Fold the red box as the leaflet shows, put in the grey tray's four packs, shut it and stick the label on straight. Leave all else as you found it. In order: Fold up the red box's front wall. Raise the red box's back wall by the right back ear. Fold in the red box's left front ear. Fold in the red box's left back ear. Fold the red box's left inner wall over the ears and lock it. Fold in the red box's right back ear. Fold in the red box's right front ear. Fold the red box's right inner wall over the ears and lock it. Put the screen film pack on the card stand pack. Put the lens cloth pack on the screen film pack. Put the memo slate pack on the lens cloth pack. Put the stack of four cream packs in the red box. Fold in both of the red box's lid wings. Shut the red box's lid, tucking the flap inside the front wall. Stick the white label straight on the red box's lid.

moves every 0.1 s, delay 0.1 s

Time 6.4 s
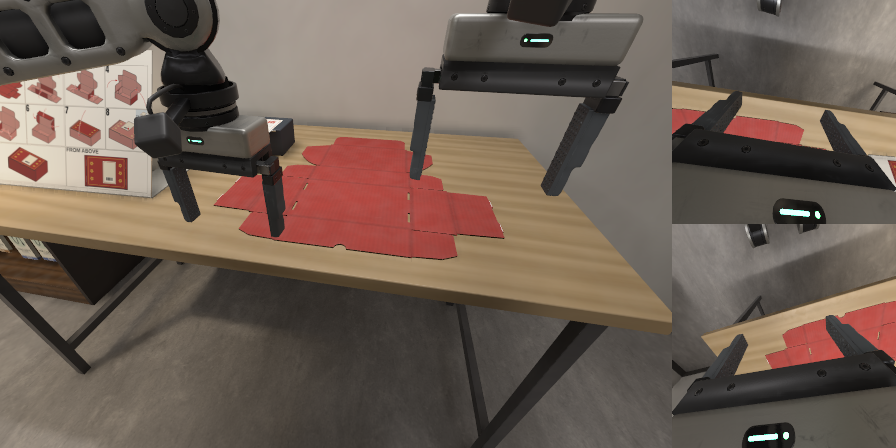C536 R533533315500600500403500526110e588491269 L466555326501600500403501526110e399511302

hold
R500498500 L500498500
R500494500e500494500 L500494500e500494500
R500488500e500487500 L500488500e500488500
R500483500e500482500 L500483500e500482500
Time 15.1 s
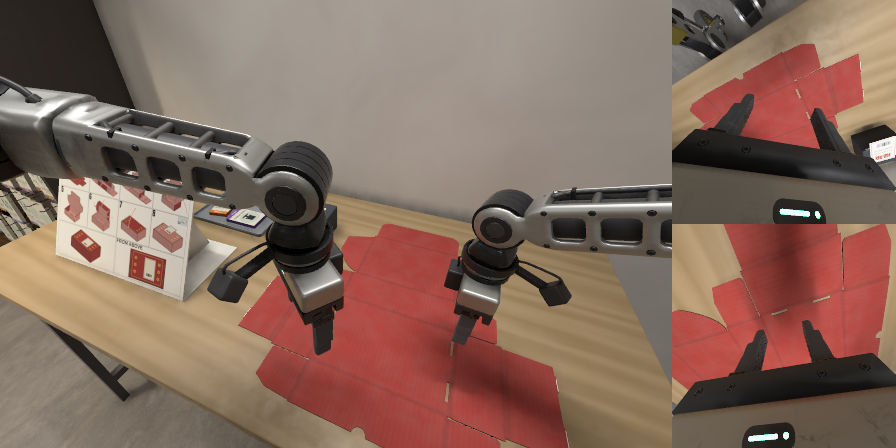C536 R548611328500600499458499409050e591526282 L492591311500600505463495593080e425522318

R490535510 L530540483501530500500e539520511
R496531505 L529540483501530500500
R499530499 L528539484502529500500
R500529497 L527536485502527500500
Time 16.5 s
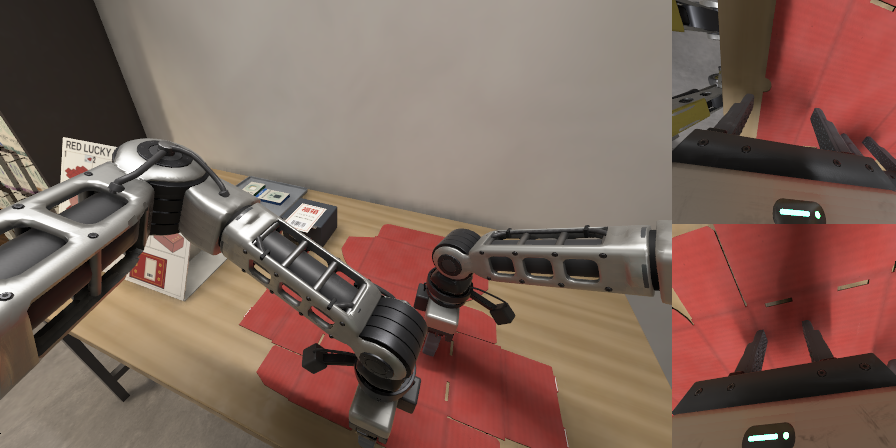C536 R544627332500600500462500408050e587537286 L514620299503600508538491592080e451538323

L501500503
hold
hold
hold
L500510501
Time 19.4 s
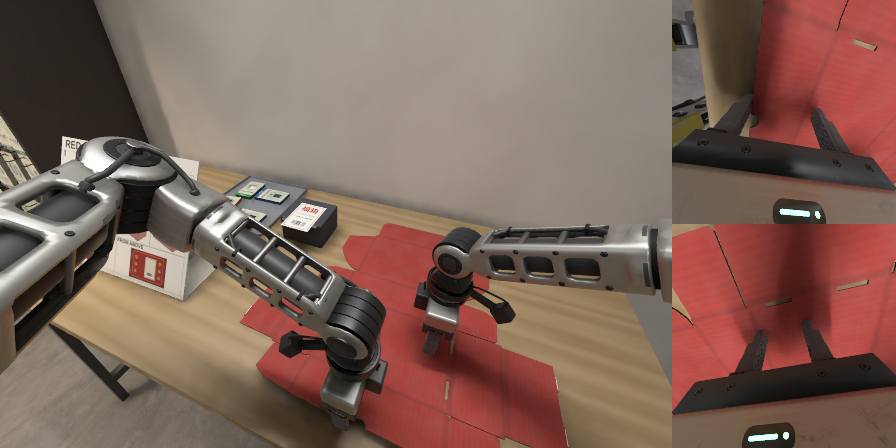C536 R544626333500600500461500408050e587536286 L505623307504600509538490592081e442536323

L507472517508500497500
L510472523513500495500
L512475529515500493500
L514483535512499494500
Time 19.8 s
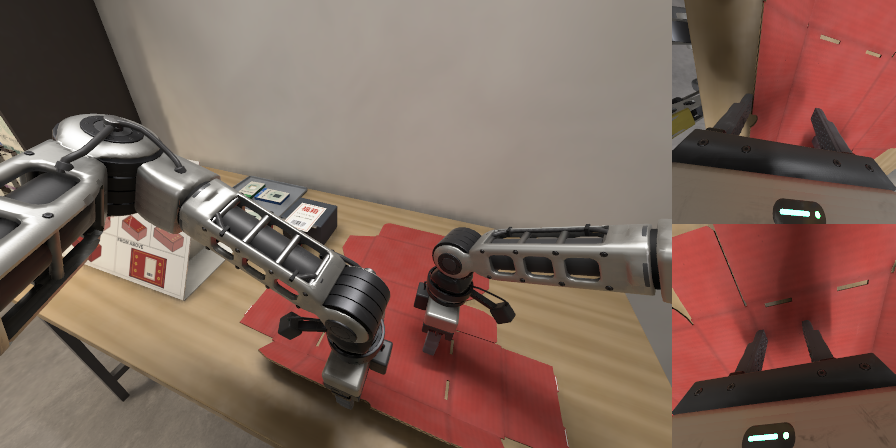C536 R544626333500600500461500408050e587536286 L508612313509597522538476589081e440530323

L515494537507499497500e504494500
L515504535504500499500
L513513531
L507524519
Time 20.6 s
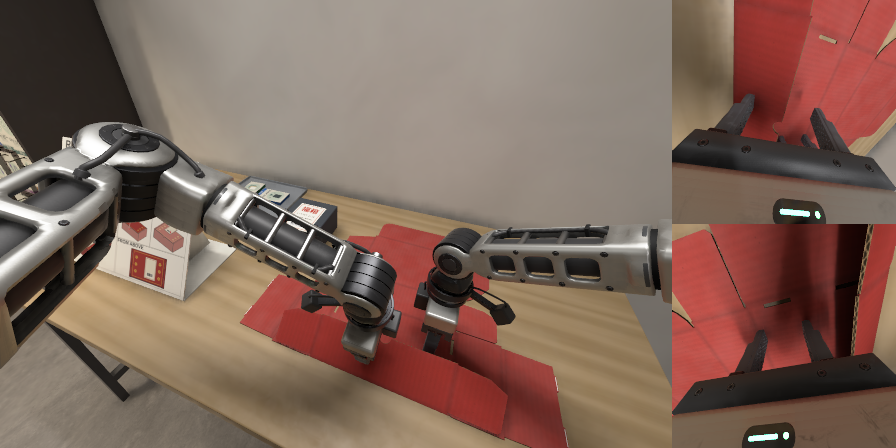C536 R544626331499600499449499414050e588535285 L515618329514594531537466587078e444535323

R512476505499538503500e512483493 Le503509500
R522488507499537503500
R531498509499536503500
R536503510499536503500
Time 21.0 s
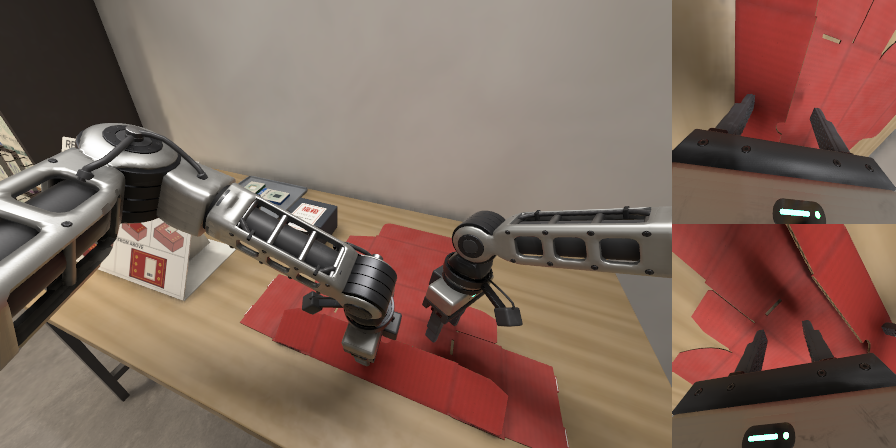C536 R551618333495600500411496454050e594531282 L515619328513595530537468587078e444534323

R536505510499536502500
R536505511499536502500e512502491
R536505511498536503500e509502493
R533505510499533503500
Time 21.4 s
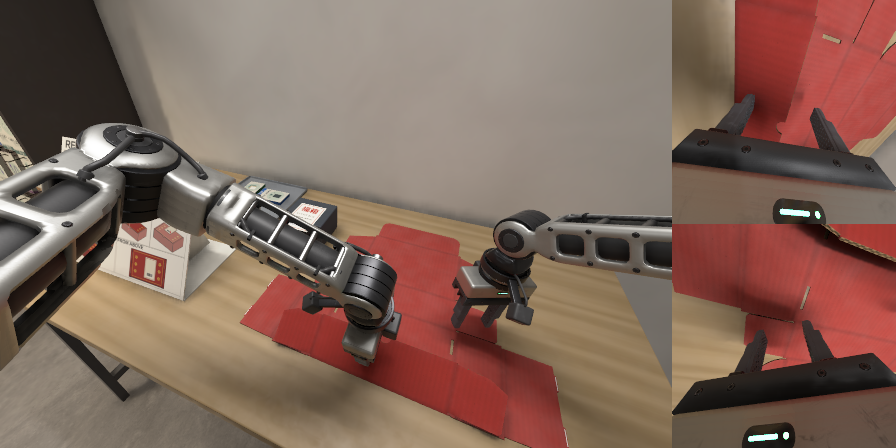C536 R566620337492600502401491506050e599533278 L515619328513595530537468587079e444535323

R528505508499527502500
R517503505499516501500
L499516501
R500501502
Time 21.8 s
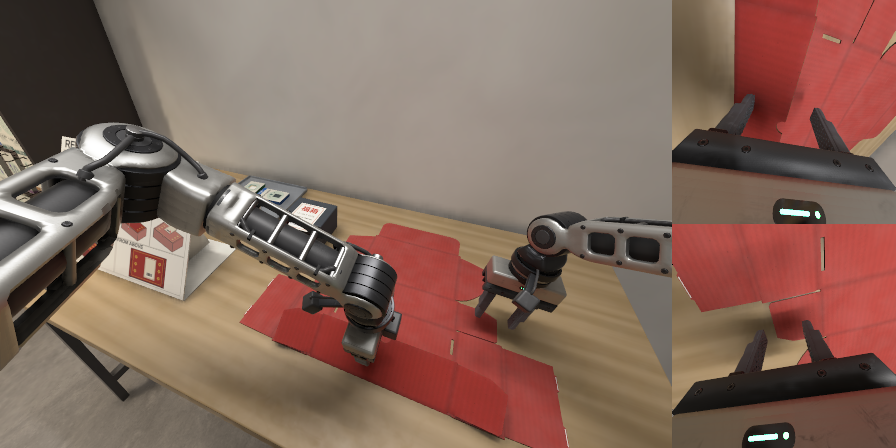C536 R576621339490599504408489539050e601533276 L515619328513595530537468587078e444534323

hold
hold
hold
hold
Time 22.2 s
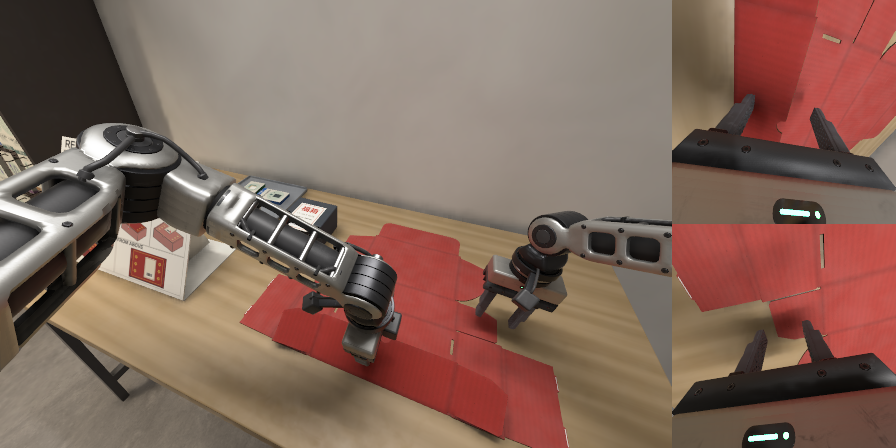C536 R576621339490599504408489538050e601533276 L515619328513595530537467587078e444534323

hold
hold
hold
hold
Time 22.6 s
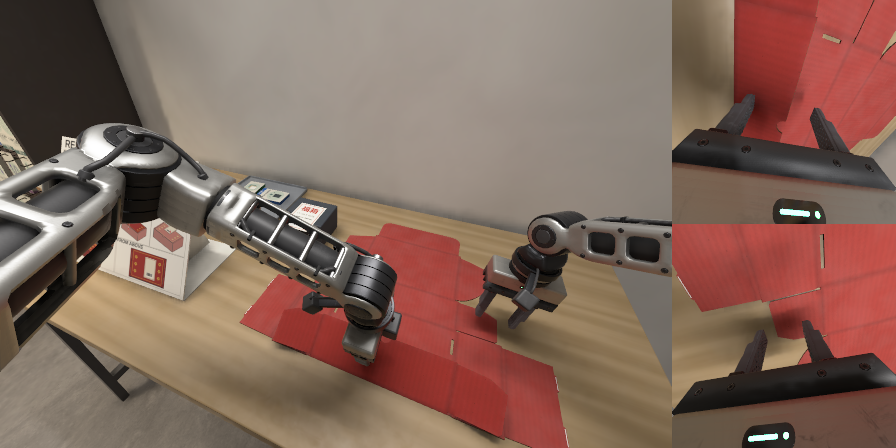C536 R576621339490599504408489538050e601533276 L515619328513595530537467587078e444535323

hold
hold
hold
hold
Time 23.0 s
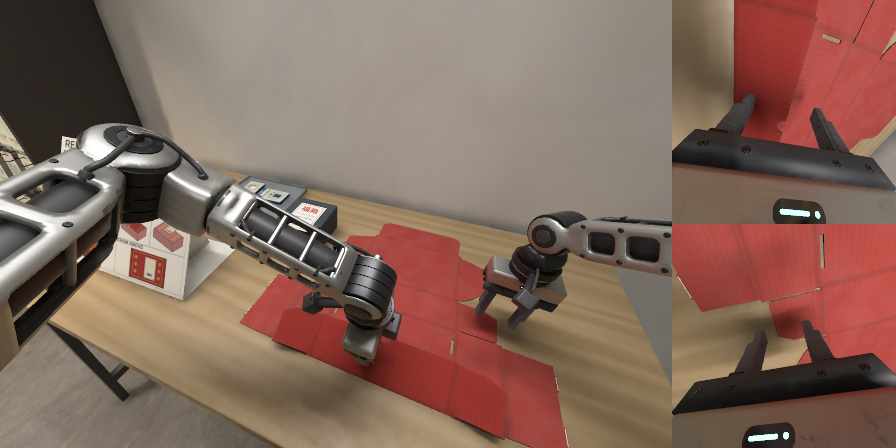C536 R576621339490599504408489538050e601533276 L515619328513594530537467587078e444535323

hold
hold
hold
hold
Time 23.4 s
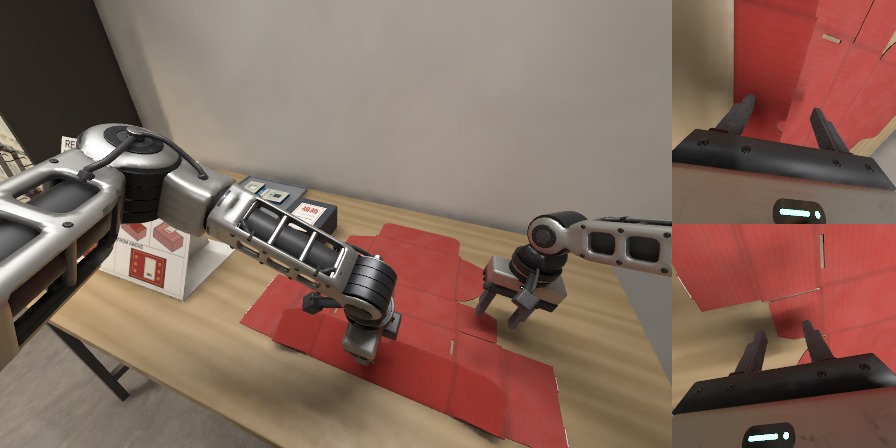C536 R576621339490599504408489538050e601533276 L515619328513594530537467587078e444535323

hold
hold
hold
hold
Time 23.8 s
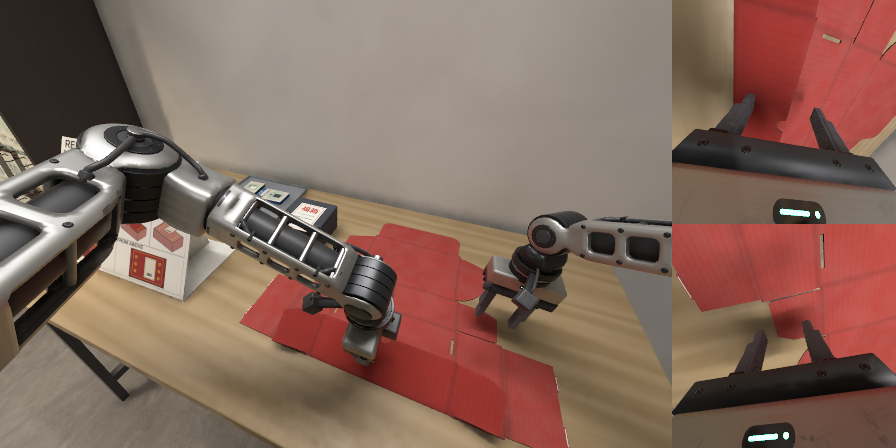C536 R576621339490599504408489538050e601533276 L515619328513594530537467587078e444535323

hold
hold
R500509502500501500500
R499516502
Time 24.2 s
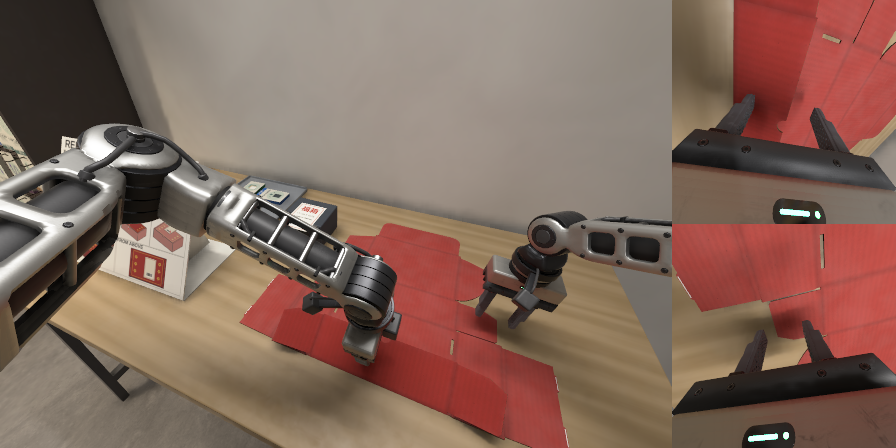C536 R576621339490599504408489538050e601534277 L515619329513594530537467587078e444535323

R498517502
R497512503
R494506504
R491503505
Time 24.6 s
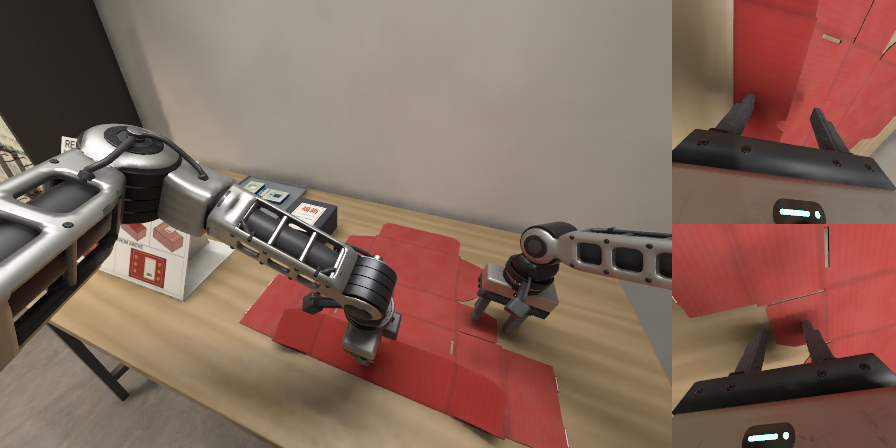C536 R575626340490599504409490539051e599537278 L515619329513594530537467587078e444535323

R491503505
R492502504
R495499503
R495494502e500492500
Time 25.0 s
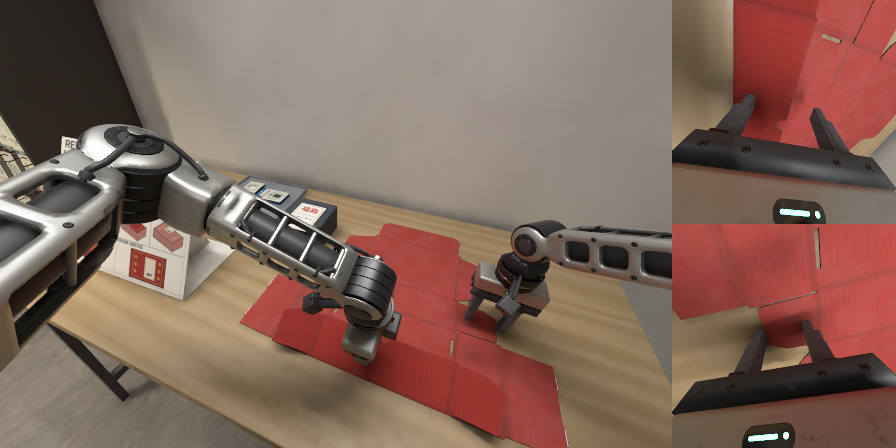C536 R573626341491600504408491539051e598537279 L515619329513594530537467587078e444535323

R494485503
R491478504
R486476506
R484480507
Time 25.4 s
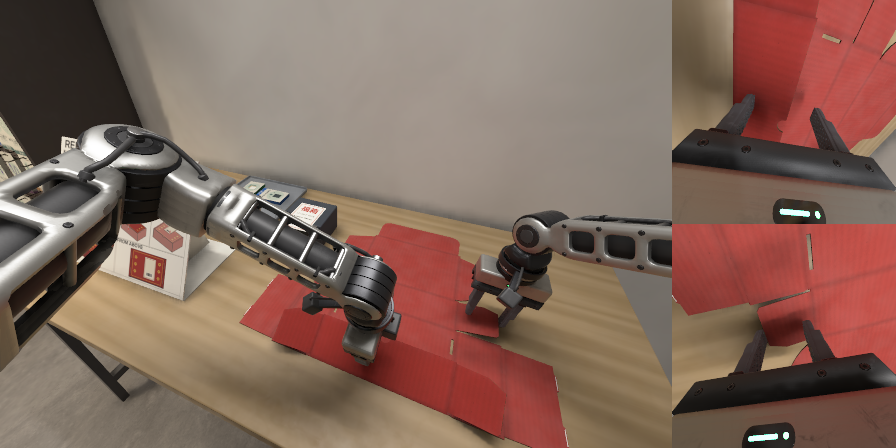C536 R571619342491600504408491539052e598532279 L515619329513594530537467587078e444535323

R494493503
R507508497
R517527493
R518536493
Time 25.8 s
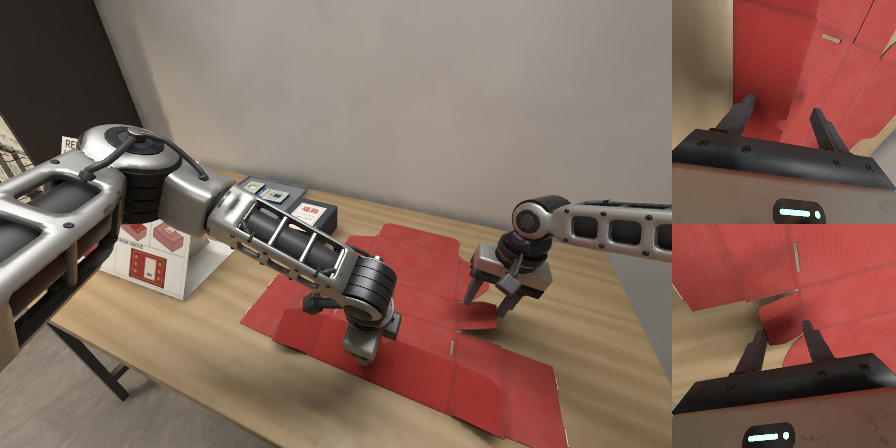C536 R572618341491599504408490539050e599533278 L515619329513594530537467587078e444535323

R507526498e499512500
R494509504
R490500506
R493497504
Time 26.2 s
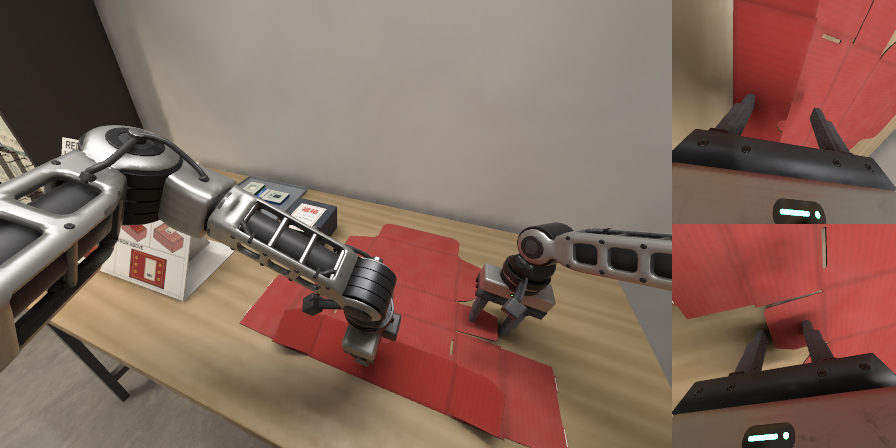C536 R573627341490599504408490539050e598537279 L515620329513594530537467587078e445535323

R495490503
R494483504500500500500
R491482505498500499500
R489483506497500498500
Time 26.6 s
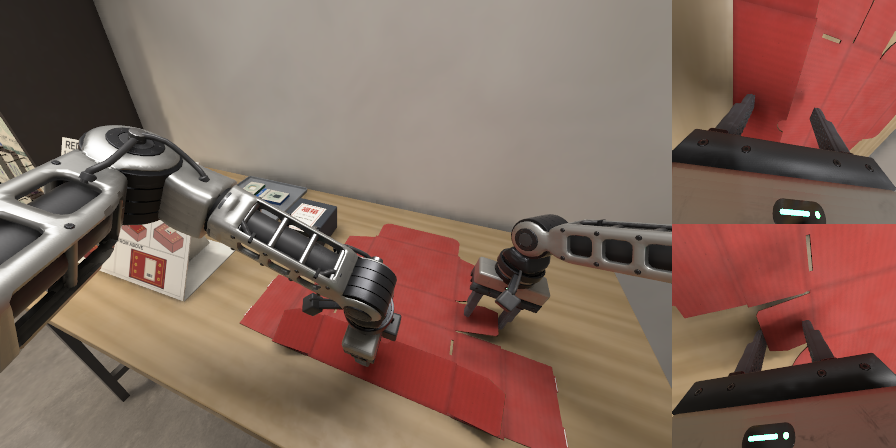C536 R571621342491600504409490539051e597534280 L515620329513594530537467587078e444535323

R486488508496500498500
R485493512495499497500
R484497514495499497500
R484500514496500497500
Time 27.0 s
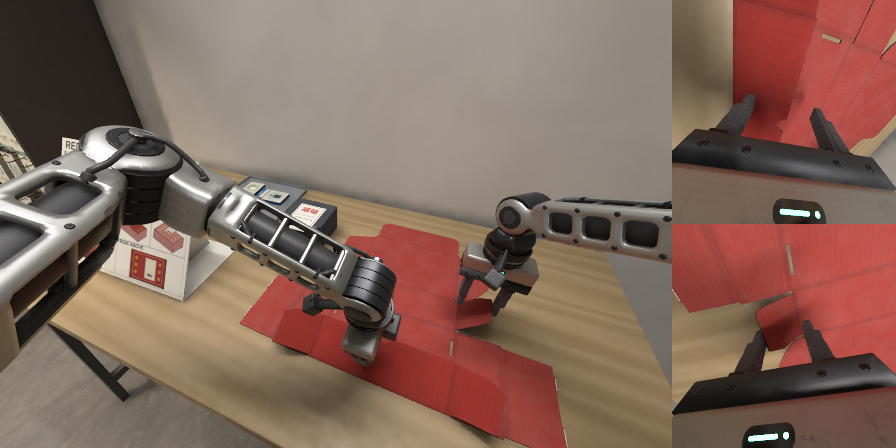C536 R566616345495600497408497539051e588534285 L515620329513594531537467587078e444535323

R490501509497500499500
R496501504499500500460
R501501502500500500460
R501501501500500500464
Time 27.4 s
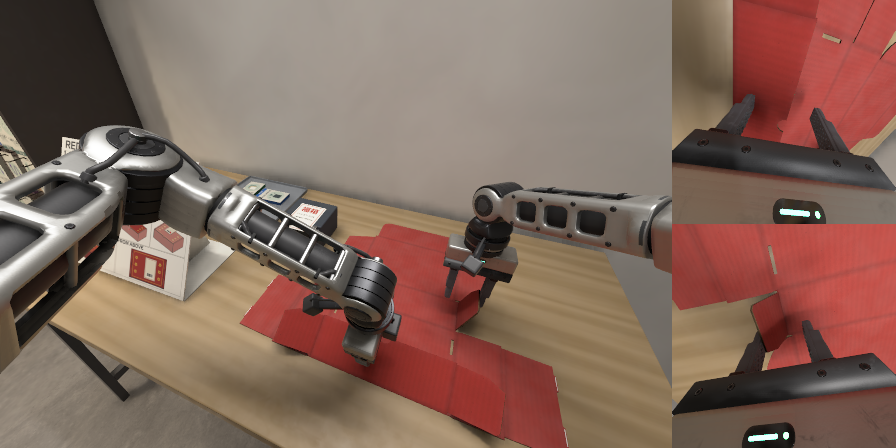C536 R562616348497600494408500539021e584535287 L515620329513594531537467587078e445535323

hold
R500501500501500499500
R499497496507500496500
R497494490514500493500
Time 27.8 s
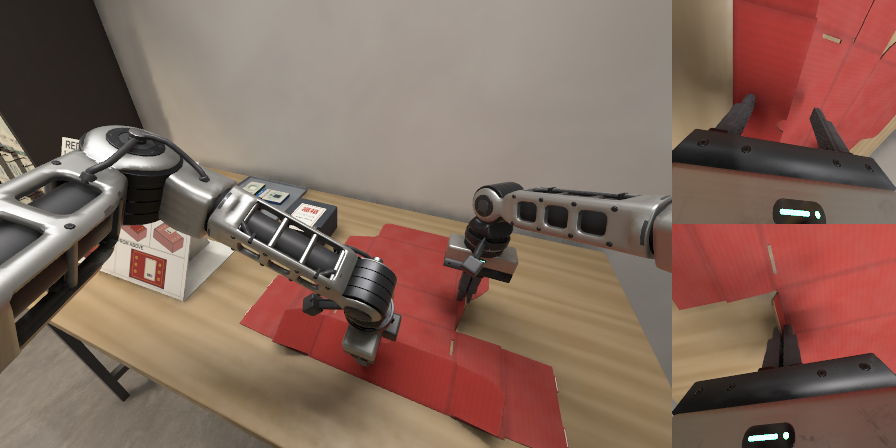C536 R562616347498600496408500539002e586533286 L515620329513594530537467587078e445535323

R496492485518500492500
R494493482518499492500e521480485
R491495480518499492500e519491486
R489497478516498493500e514499490
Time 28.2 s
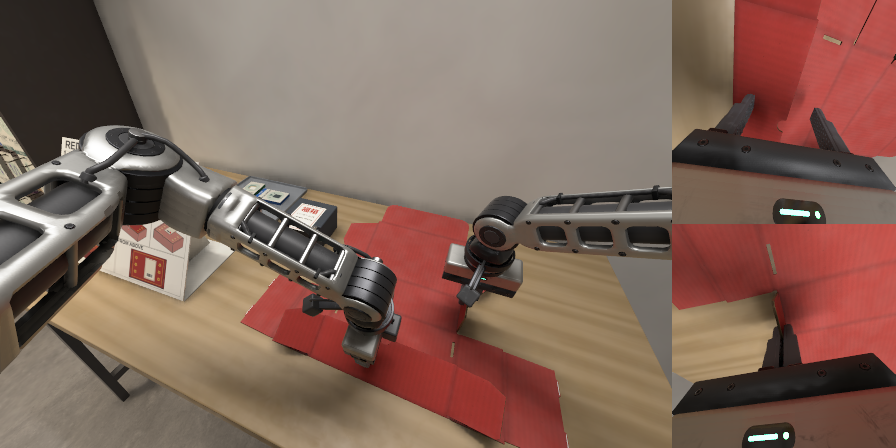C536 R561612342512596525409501541002e595523280 L515620328513595530537468587079e444535322

R487501476510498497500e510502493
R485507475502498500500e505504497
R484513473
R484519473
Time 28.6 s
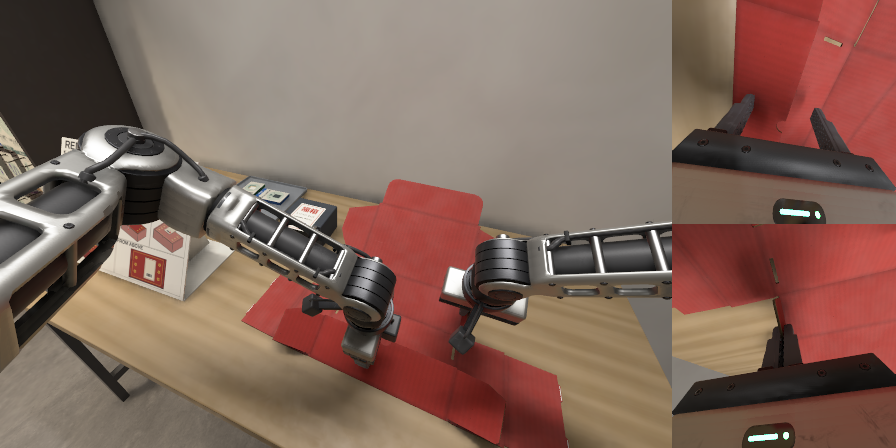C536 R557611334519590541409500542003e598524278 L515620328513595529537468587079e444535323

R486525475
R487530478
R490533484e502527501 L499505504
R493533490e502529501 L500491506
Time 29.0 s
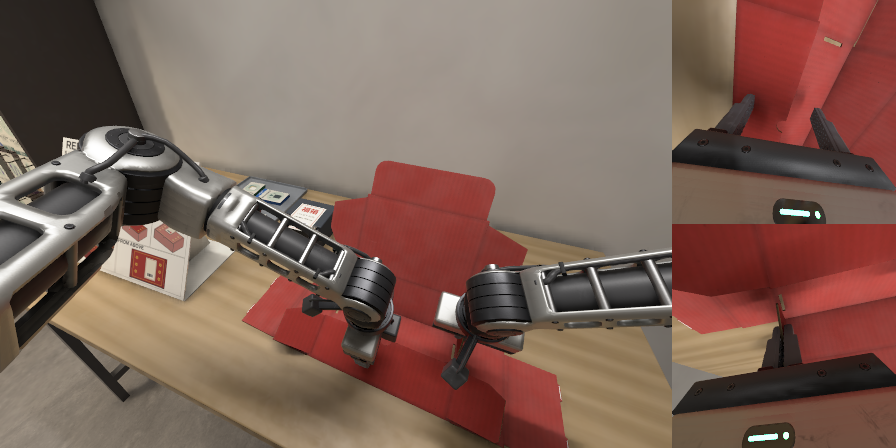C536 R553617325518590540409500541003e599530279 L515620328513595530537467587079e444535323

R497526496 L498478503
L497470495
R500513498 L493476484
R500513498497499501500 L490486476
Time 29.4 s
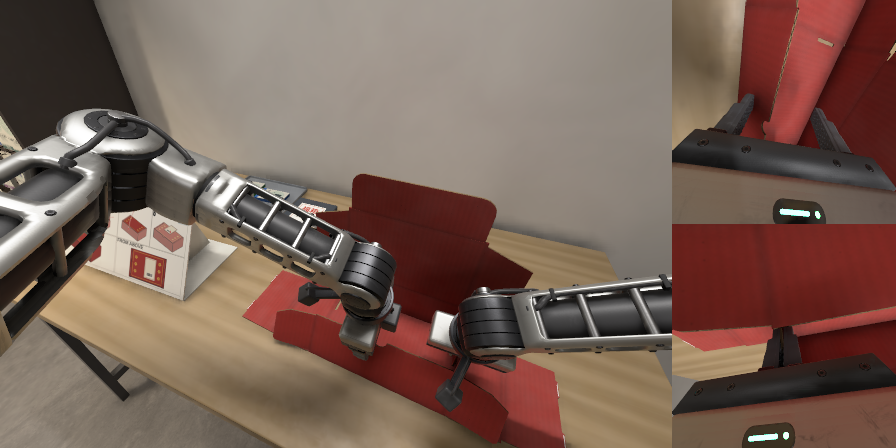C536 R552621324517590540408500540002e599533278 L513610326513594531537466587080e441529322

L491494479
L496499491
hold
hold
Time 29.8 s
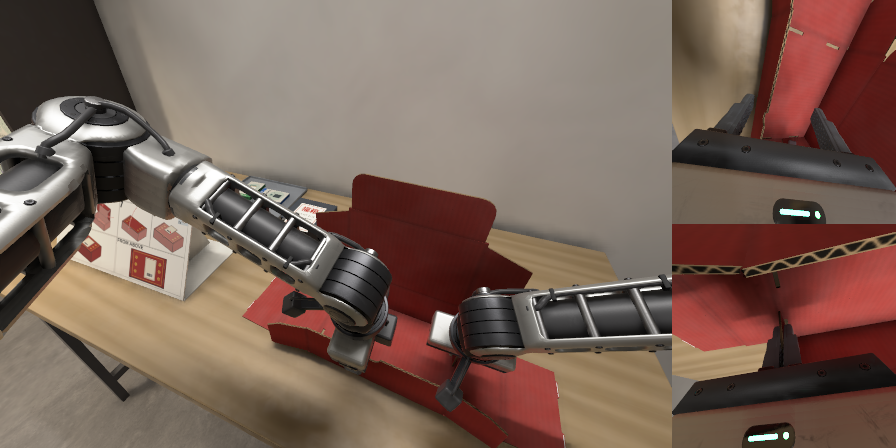C536 R552621324517590540408500540002e599533278 L510607319513594532536466587080e440528322

L500501501500501500500
hold
L499499500499497500500
R501513499 L493492496494486498500e493495499
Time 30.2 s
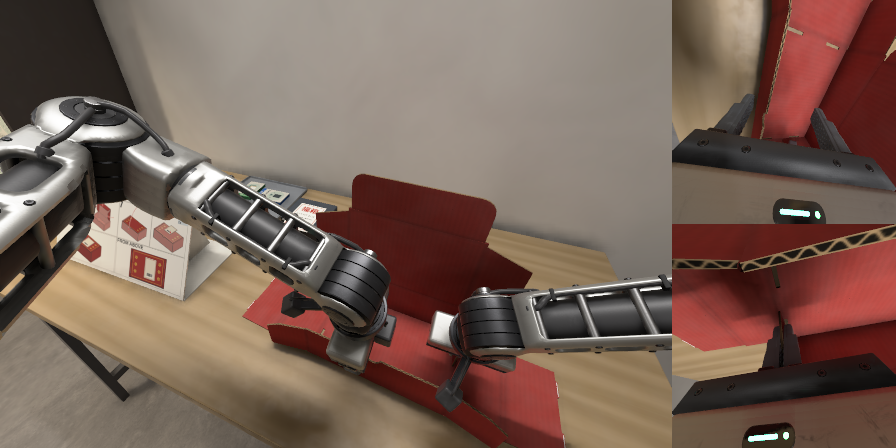C536 R552621324517590540408500540002e599533278 L510607319513594532537466586080e439528322

R501514500 L486486493490475496500e484494498
L478488494488471496500e477497496
L474495495488470496460
L471500496488470496460
